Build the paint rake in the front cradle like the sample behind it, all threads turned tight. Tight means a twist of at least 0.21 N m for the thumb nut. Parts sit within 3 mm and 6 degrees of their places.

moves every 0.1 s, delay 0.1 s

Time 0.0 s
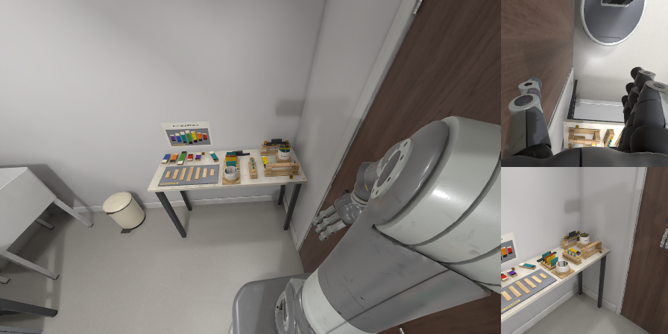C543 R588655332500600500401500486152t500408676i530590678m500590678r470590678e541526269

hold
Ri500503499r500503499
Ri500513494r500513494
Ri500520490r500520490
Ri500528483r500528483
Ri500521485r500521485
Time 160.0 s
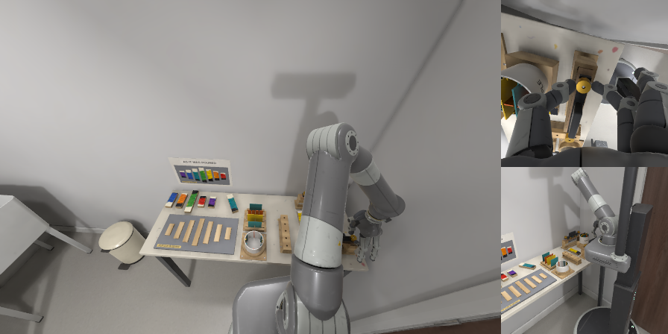C543 R625699343500600500512500401027t500473675i530595676m500523677r470596676e552563338

R499500500500500500500
Rt500501500i500508496m500502500r500508496
Rt500502501i500530481m500497501r500529481
Rt500509501
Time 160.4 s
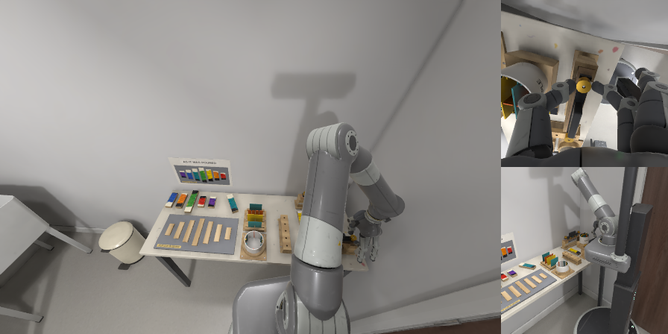C543 R625699343500600500512500401027t500473675i530605671m500523678r470606670e552563338

hold
R500500500t500500499m500498499
Rt500507497i500498501m500484494r500498501
Rt500515493i500494505m500471487r500493506
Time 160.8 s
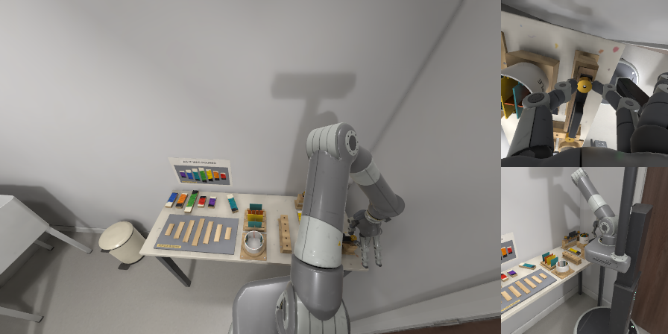C543 R625699343500600500512500401023t500475676i530623658m500521678r470623658e552563338

Rt500523490i500493506m500464482r500492506
Ri500492506m500466483r500492506
R500500500500502500500t500523490i500492506m500465483r500492506
R500500500500510500500i500492506r500492505
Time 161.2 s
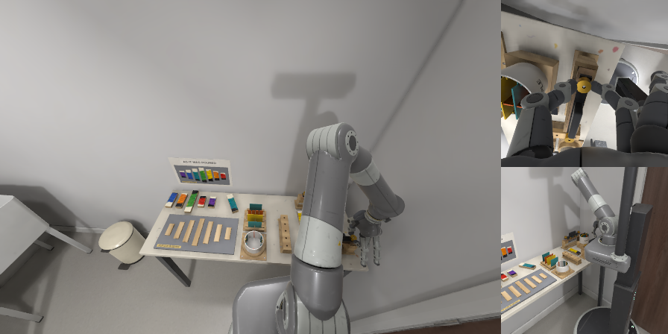C543 R625699343500600500511500401020t500476675i530615665m500520678r470615664e552563338

R500499500500518500500i500492505r500492505
R500499500500522500500i500492505r500492505
R501500500500521500500i500492505r500492504
R501500500500513500500i500492504r500492504
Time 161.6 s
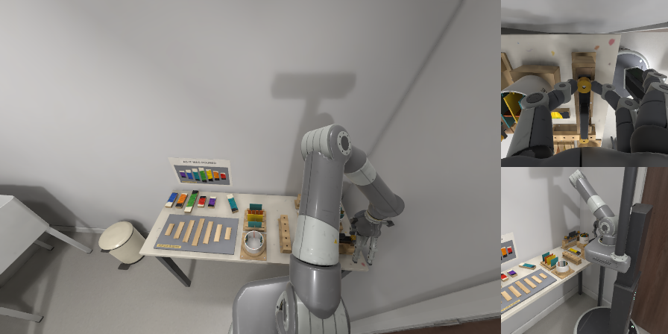C543 R625699343500600500482500402021t500476675i530605672m500520678r470604671e549567342

Rr500493504
R500500500
Ri500495502r500495503
Rt500517493i500497501m500473488r500497501
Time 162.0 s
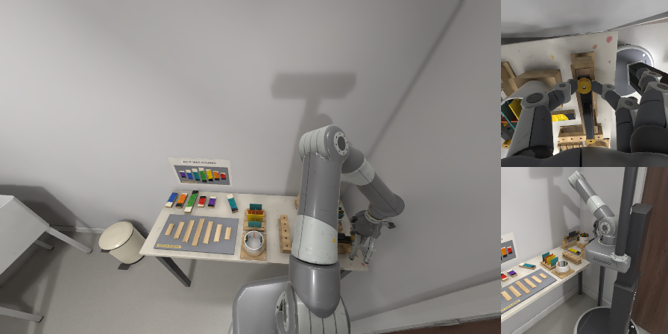C543 R625699343500600500478500402021t500476675i530598675m500520678r470597675e548567342

R499500500500500500500t500506498i500500501m500490497r500501500
R499500500500499500500t500499500i500503499m500501500r500503498
R500500500500496500500t500498500m500502500
R500500500500493500500t500497500m500503500
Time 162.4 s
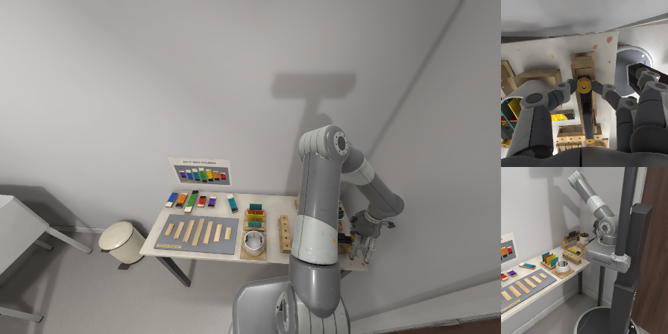C543 R625699343500600500480500402024t500474676i530598675m500522678r470597675e548567342

R500500499500488500500
R500500499500485500500
R500499500500490500500i500510494m500502500r500510495
Ri500513492r500514493
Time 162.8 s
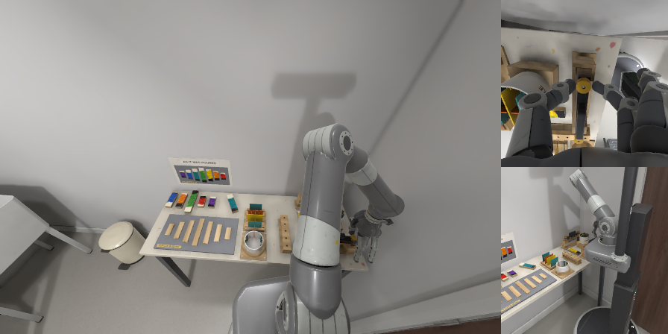C543 R625699343500600500499500400029t500472676i530599674m500524678r470599674e550565340

Ri500516490r500517490
Ri500514490m500501500r500514490
Rt500504500i500514489m500495500r500513490
Rt500510500
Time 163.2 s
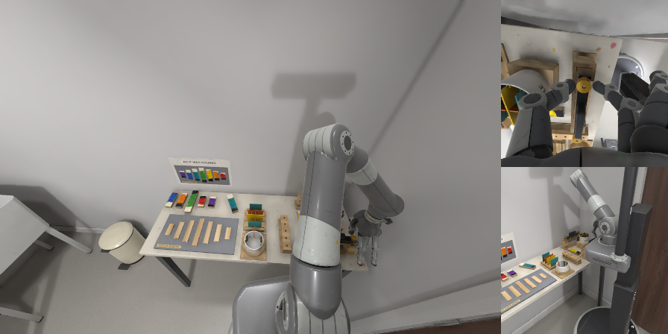C543 R625699343500600500499500400030t500472676i530617663m500526678r470618663e550565340

R500501500t500506500m500495500
Rt500499500m500498500
Rt500507497i500498502m500486495r500498501
Rt500516493i500494505m500473488r500495504
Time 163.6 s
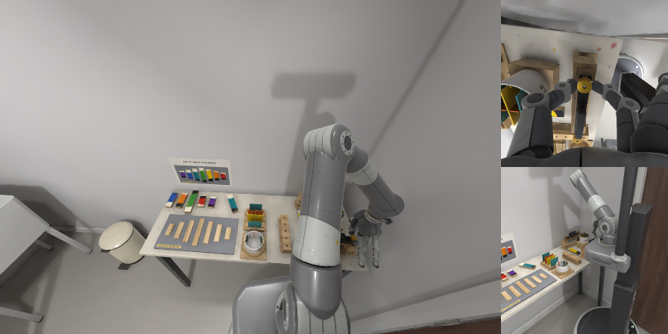C543 R625699343500600500499500400024t500475676i530624657m500522679r470625657e550565340

R500500500t500524489i500493506m500465482r500493506
Rt500523490i500492506m500466483r500492506
R500499500500501500500i500492506r500492506
R500499500501509500500i500492506r500492506
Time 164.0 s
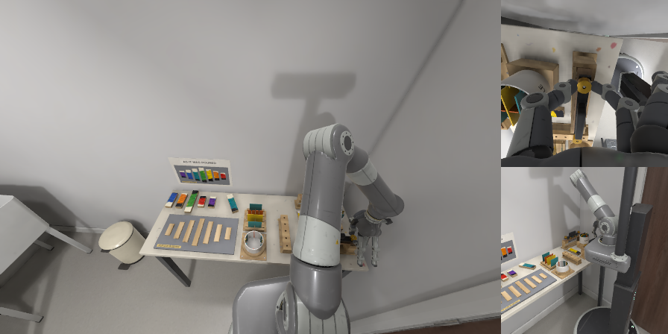C543 R625699343500600499499499400020t500477675i530616663m500520677r470616664e550565340

R500500500501518500500i500492505r500492505
R500500500500521500500i500492505r500492505
R501499501500520500500i500492505r500492505
R501499500500513500500i500492505r500492505
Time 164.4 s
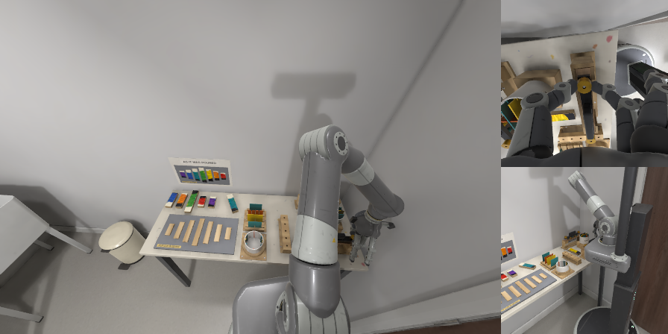C543 R625699343500600500471500404021t500476675i530606671m500521677r470606671e548568343

R500500500500505500500i500492504r500492504
Ri500493503r500495502
Ri500495502r500497501
Rt500517494m500474489r500498501
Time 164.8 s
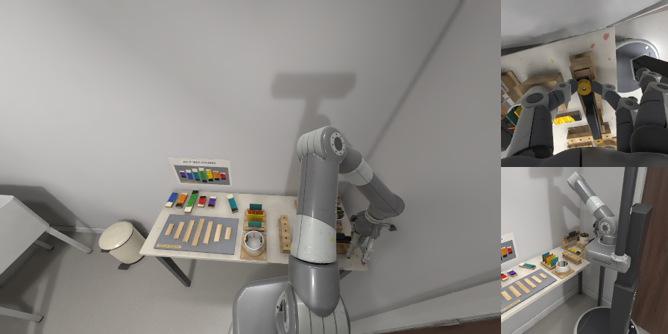C543 R625699343500600500467500406020t500477675i530597675m500520677r470598675e547569343

Rt500506498i500501500m500491497r500501500
R499499500500499500500t500499500i500503499m500501500
Rt500498500m500502500
R499499500500501500500t500497500m500502500
R499491500m500502500
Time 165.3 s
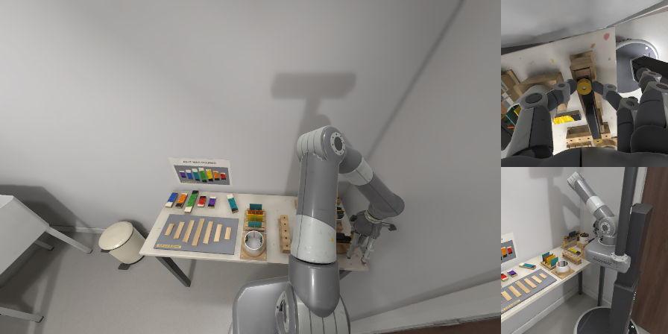C543 R625699343500600500468500405025t500474675i530599675m500523678r470599675e547568343

R497483500500499500500t500498500
R485478501500493500500t500499500
R470478501500487500500i500512493m500502500r500512493
R457485502500480500500t500499500i500516490m500502500r500516490
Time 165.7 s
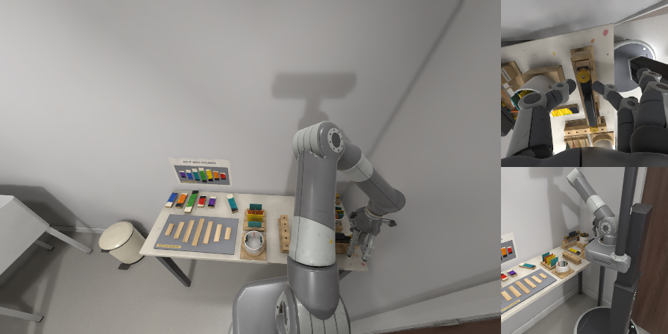C543 R620691343500600500474500403029t500472675i530599674m500524678r470599675e543563340

R450493503500475500500i500516490m500502500r500516490
R448498503499474500500i500514490r500514489
R447500503499473501500i500510492r500510492
R448504504500475501500i500507494
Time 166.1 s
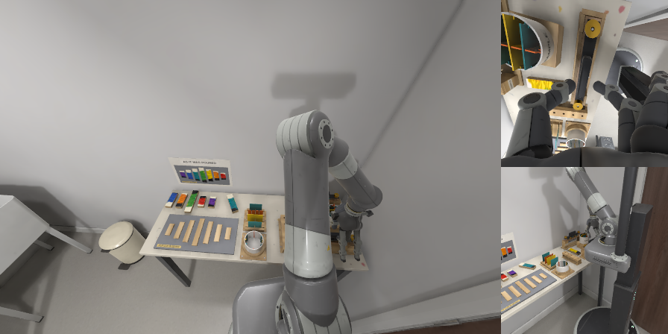C543 R598688344501600500512500401032t500472675i530619662m500526678r470619662e530552329

R453509503500478500500r500503497e486487481
R466516502500484500500r500505496
R481520501500490501500i500501499
R493519501500495501500r500503497
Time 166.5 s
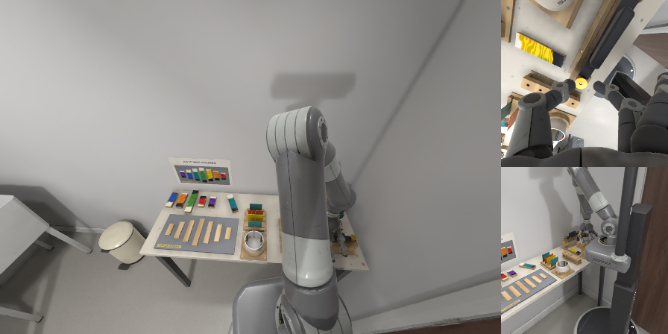C543 R580693345501600500541500409032t500472675i530624658m500527678r470620661e523546322

R498515500r500505496
R500508499
Rt500499500
hold
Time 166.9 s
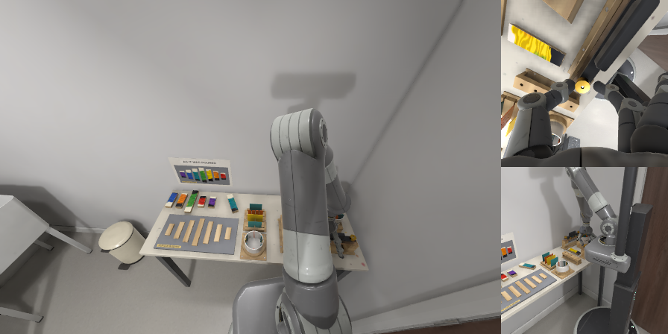C543 R579699345500600500543500410032t500471675i530624657m500527678r470623659e525549325

R500500500t500500501
Rt500499500m500496500r500501499
R499500501m500493500
R498500502t500506498i500498502m500491497r500499500
Rt500503500i500501500m500497500r500502498
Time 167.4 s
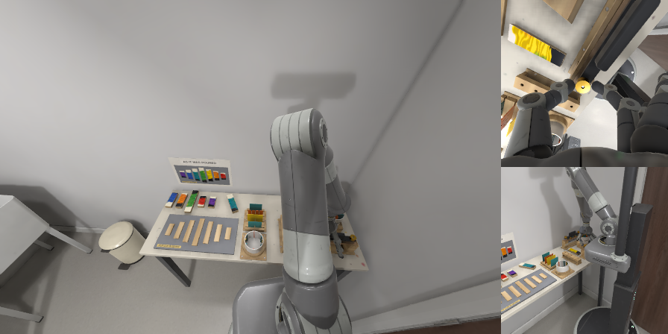C543 R579699346500600500543500410027t500471675i530624657m500521678r470622659e525549325

Rt500511500m500501500
Rt500505499i500498501m500489497r500503497
Rt500512495i500495504m500474489r500499501
Rt500518491i500492506m500463482r500495504
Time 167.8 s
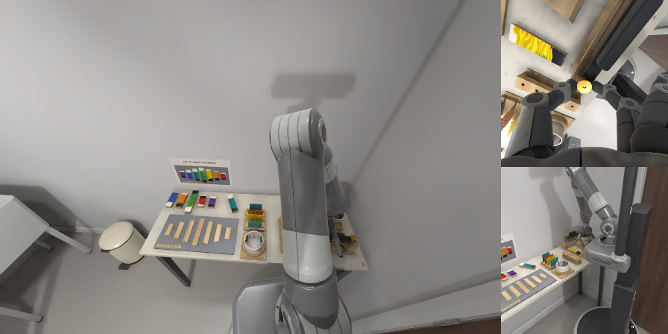C543 R578699346500600500543500410023t500475676i530621660m500521678r470620661e525549325

R500500500500502500500i500493505m500466483r500493506
R500499501500511500500t500521492i500495504m500465483r500492506
R500499501500520500500t500521492i500498501r500492506
R500499501500524500500r500494504
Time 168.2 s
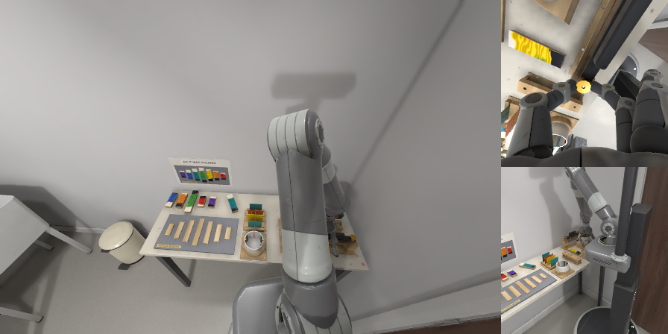C543 R578699346500600500532500405020t500475675i530608670m500519677r470613667e524550326

R500500500500524500500i500500499
R500500500500515500500
Ri500504497r500497502
Ri500505497r500496502
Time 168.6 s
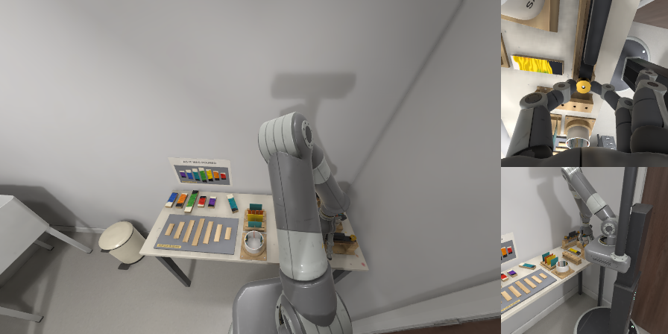C543 R579699346500600500506500400020t500475675i530603674m500519677r470608670e520552328

hold
R500499501500504500500
R500499501500518500500r500496502
R500500500500532500500
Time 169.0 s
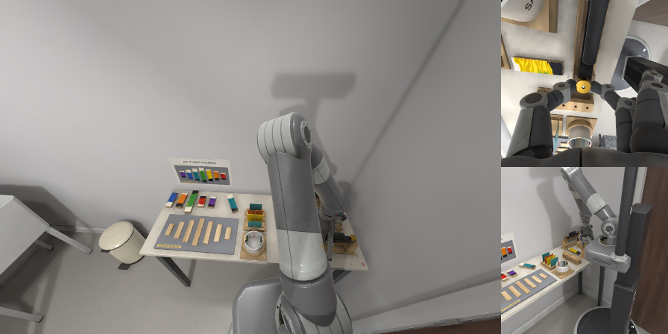C543 R578699346500600500500500400020t500475675i530607671m500519677r470603672e519553329

R500500500501538500500r500495502
R500499501501537500500
R501499500500522500500r500496502
R501500500500507500500r500496502
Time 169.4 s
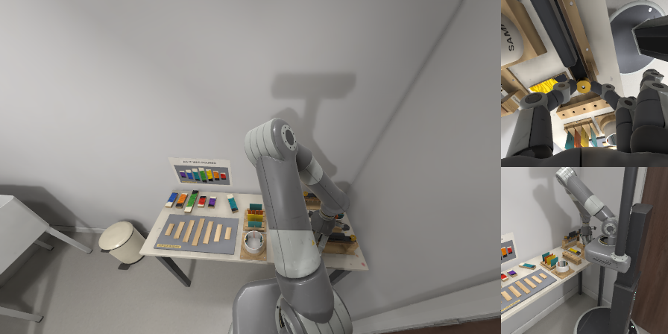C543 R578699346500600500450500413021t500475675i530608670m500519677r470598675e512558332

hold
hold
Rt500511496m500482493r500500499
R501499501500498500500t500500499m500499500r500501499
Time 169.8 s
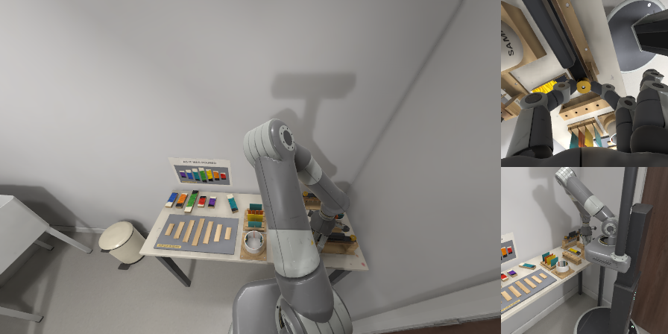C543 R578699346500600500448500414021t500475675i530608670m500519677r470595677e511559332

R501499501500495500500t500498500m500501500
R501500500500491500500t500497500m500502500
R500500500500479500500r500501500
R500500500500467500500
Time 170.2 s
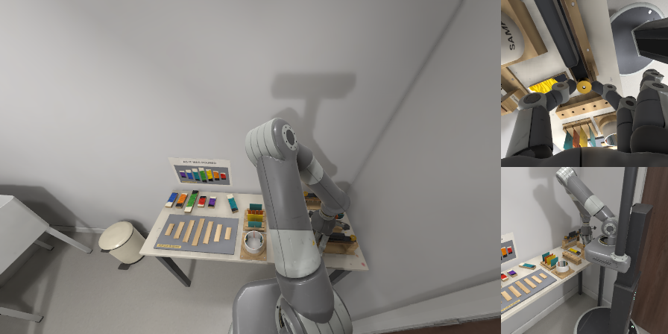C543 R579699346500600500459500409026t500473675i530608670m500522678r470595676e512558332

R500500500500463500500t500501500
R500500500500465500500t500502500m500499499
R500500500500478500500
hold
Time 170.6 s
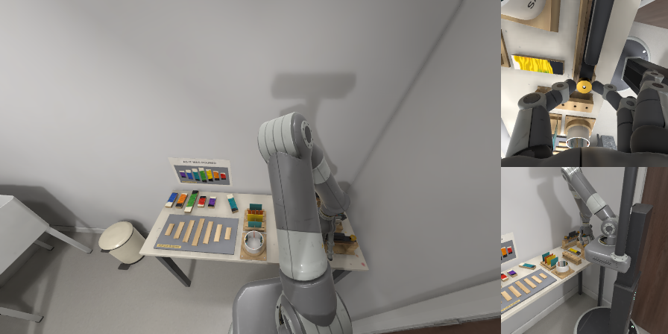C543 R579699346500600500512500401026t500473675i530608670m500523678r470596676e520552328

hold
R500499500500500500500t500502501i500516487m500501500r500528481
R499499500t500505501i500517486
Rt500506498i500513490m500488496r500520487
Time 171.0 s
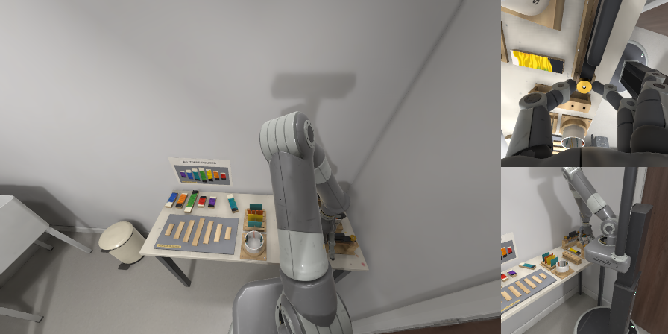C543 R579699346500600500513500401026t500474675i530614666m500523678r470610668e520552328

Rt500514494i500503497m500474490r500499501
Rt500520491i500496503m500466484r500492506
R500500500i500492506r500492506
Rt500521492i500492506m500467485r500492506
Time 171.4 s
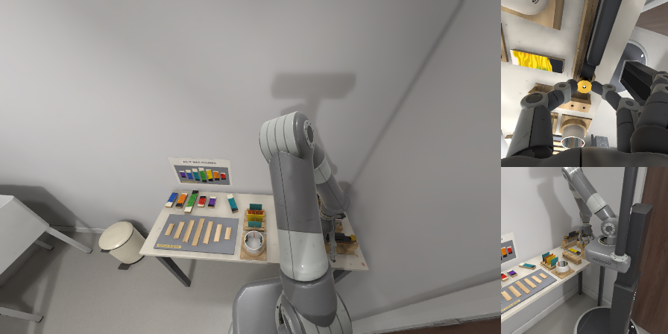C543 R578699346500600500513500401021t500476675i530616664m500520677r470615665e520552328

R500499500500502500500i500492505r500492505
R500499500500510500500i500492505r500492505
R500500500500519500500i500492505r500492505
R500500500500523500500t500521491i500492505r500492505
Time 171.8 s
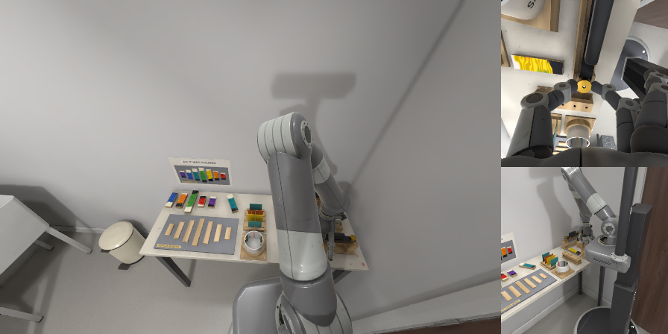C543 R578699346500600500498500400021t500476675i530606670m500520677r470606671e518553329

R500500500500522500500i500492505r500492505
R500500500501514500500
hold
R500500500500502500500
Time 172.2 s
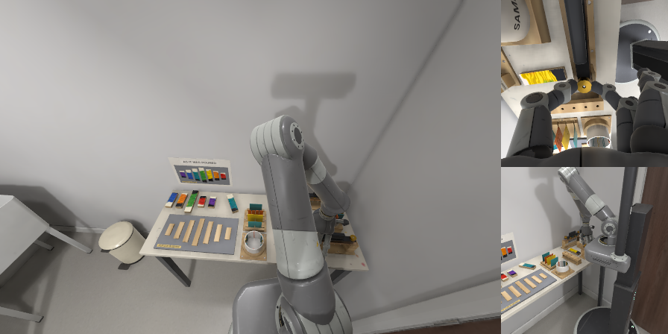C543 R578699346500600500478500402021t500476675i530599675m500520677r470598675e515555330

hold
hold
R500500500500500500500t500516494i500500499m500474489
R500500500500498500500t500506498i500500499m500491497
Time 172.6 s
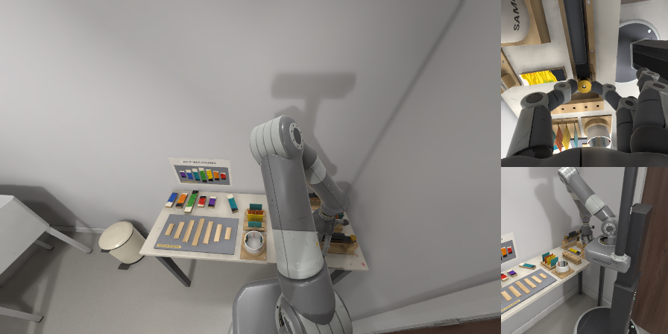C543 R578699346500600500478500402021t500476675i530599675m500520677r470598676e515555330

R500500499500496500500t500499500i500501500m500501500
R500500499500494500500t500498500i500501500m500502500
R501500500500488500500t500498500m500502500
R501500500500485500500
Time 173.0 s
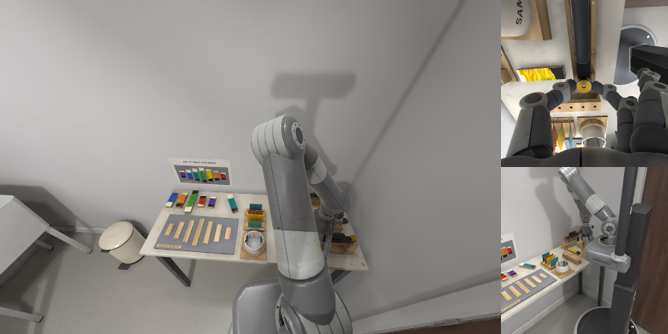C543 R578699346500600500487500401025t500474675i530599675m500523677r470598676e516555330

R501500500501490500500
hold
Rt500501500
Rt500501500i500508495m500502500r500509495
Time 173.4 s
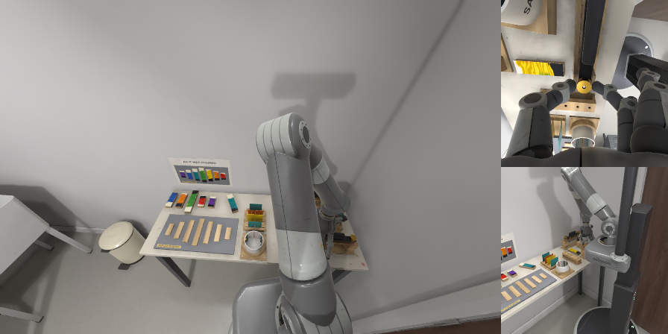C543 R579699346500600500500500400027t500473675i530599675m500523677r470598676e518553329

Rt500503501i500526482m500497501r500527481
Rt500503501
R499500500500499500500t500499500m500496500
Rt500504499m500494498r500506495
